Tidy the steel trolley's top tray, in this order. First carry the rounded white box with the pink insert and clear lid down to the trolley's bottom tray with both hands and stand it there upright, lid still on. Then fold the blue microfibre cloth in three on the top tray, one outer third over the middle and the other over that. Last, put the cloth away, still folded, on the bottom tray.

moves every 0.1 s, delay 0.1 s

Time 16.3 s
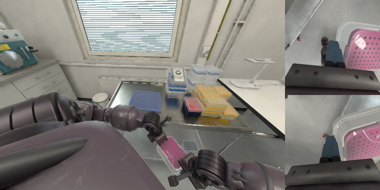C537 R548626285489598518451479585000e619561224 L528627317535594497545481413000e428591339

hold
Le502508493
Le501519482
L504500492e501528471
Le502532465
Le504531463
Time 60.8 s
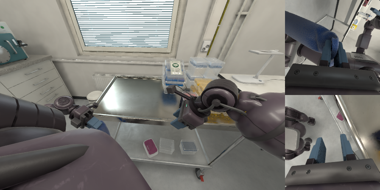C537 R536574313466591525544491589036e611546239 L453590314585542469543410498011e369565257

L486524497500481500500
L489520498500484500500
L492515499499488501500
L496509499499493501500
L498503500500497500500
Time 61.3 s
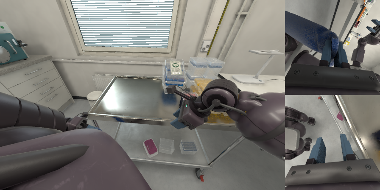C537 R536574313466591525544491589036e611546239 L448600314591542493542410510011e375567237

hold
hold
hold
hold
L500500500499500500500
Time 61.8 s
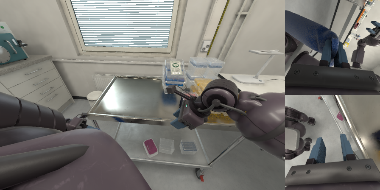C537 R536574313466591525544491589036e611546239 L447600314591542495542410510011e376568236

hold
hold
hold
hold
hold
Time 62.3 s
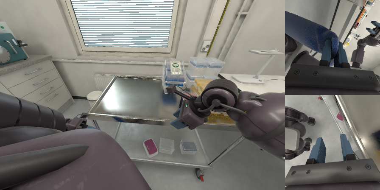C537 R536574313466591525544491589036e611546239 L447600314591542494542410510011e376567236

hold
hold
hold
hold
hold
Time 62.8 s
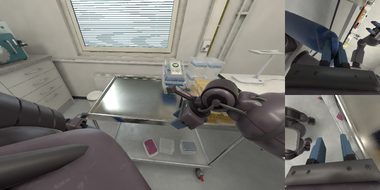C537 R536574313466591525544491589036e611546239 L447600314591542494542410510011e376567236

hold
hold
hold
hold
hold
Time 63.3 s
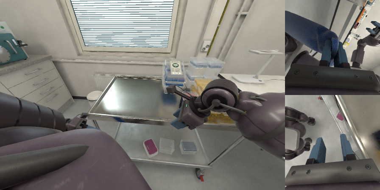C537 R536574313466591525544491589036e611546239 L447600314591542494542410510011e376567236

hold
hold
hold
L505509503500496500500
L511519506500492500500
L518532511501486500500
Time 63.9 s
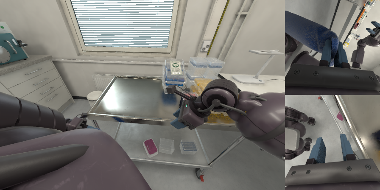C537 R536574313466591525544491589036e611546239 L448601314591542496542410511011e376568236

L522542514501483501500
L524547515501481501500
L525548516501481501500
L525548517501480501500
L526548518501480502500e539535492
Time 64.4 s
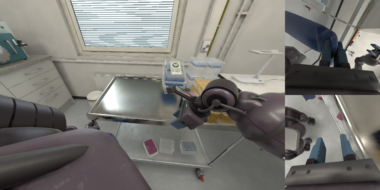C537 R536574313466591525544491589036e611546239 L459622321588542522538410520011e388583232

L525546522500481502500e539535499
L525544527500483502500e532532509
L523540534500485502500e526530519
L522536538501487502500
L521532542500489502500
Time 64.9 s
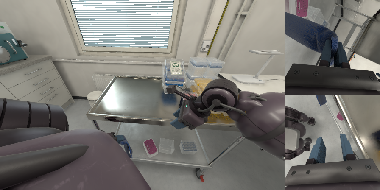C537 R536574313466591525544491589036e611546239 L472645334576543549532410531011e406601234

L521530545500491502500
L520529547500492502500
L519529547500492503500
L519529546498492504500
L519528546497492505500
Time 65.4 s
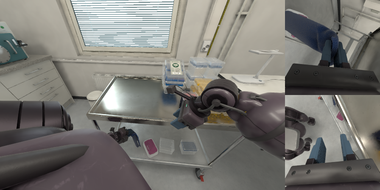C537 R536574313466591525544491589036e611546239 L482660357566545560529411535011e421615252

L520528547495493507500
L519528547493495509500
L518527545490496511500
L516525542489497512500
L513518533491498510500
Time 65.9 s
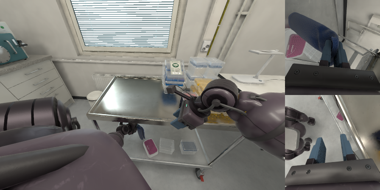C537 R536574313466591525544491589036e611546239 L492675381553559561536419546011e442623274

L508514521493499507500
L499515504496499504500
L491519491
L483528480
L481532476
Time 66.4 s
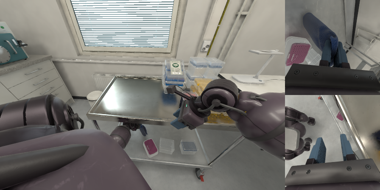C537 R536574313466591525544491589036e611546239 L495684389545570556543428555011e450623285

L480535474499500501500
L480536474498500502500
L480537476496500503500
L480538476495500504500
L480538476493500505500
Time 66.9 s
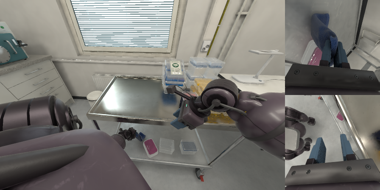C537 R536574313466591525544491589036e611546239 L485702377543572554545431557011e444623281

L481539475492500506500
L482538478492500507500
L484536480492500507500
L487531483492500507500
L489527486492500506500
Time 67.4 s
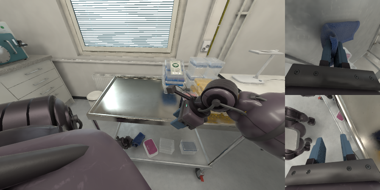C537 R536574313466591525544491589036e611546239 L476722365535582545551443564011e444622285

L491522490493500505500
L493519492494500505500
L495515493495500504500
L496511495496500503500
L497506497
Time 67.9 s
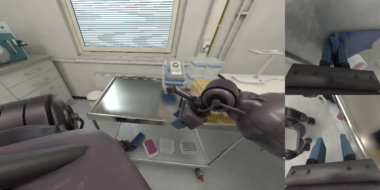C537 R536574313466591525544491589036e611546239 L472733360528589535555455570011e449621293

hold
hold
hold
L497501497
L495501494
L494502492
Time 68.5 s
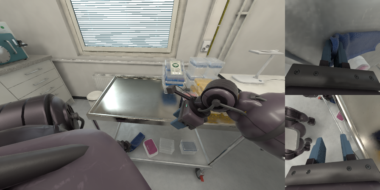C537 R536574313466591525544491589036e611546239 L471734359527590534556457571011e449621295

L495502492499500500514
L496501495
L498499497499500501533
L499497498
L499495497
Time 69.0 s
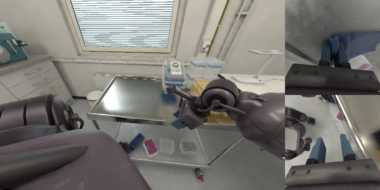C537 R536574313466591525544491589036e611546239 L469734356527590533556457571021e447622291

L498492497
L496491496
L495487495
L496480494
L494471492e487501463
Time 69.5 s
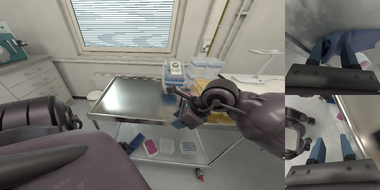C537 R536574313466591525544491589036e611546239 L467730354526591533556458571044e443622283

L493464491e486499459
L492461491e486497460
L492462491
L494468492
L496476494
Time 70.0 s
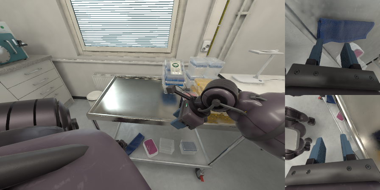C537 R536574312466591525544491589036e611546239 L463712350526591533556458571044e436622264

L499488497
hold
hold
L500500500
hold
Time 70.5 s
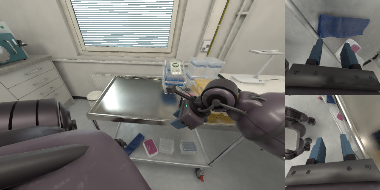C537 R536574312466591525544491589036e611546239 L462705348526591533556458571044e434621259

hold
hold
hold
hold
hold
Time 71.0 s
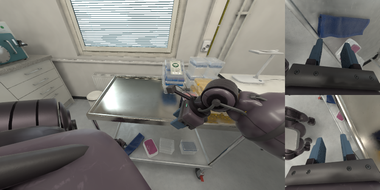C537 R536574312466591525544491589036e611546239 L462705348526591533556458571044e434621259

done
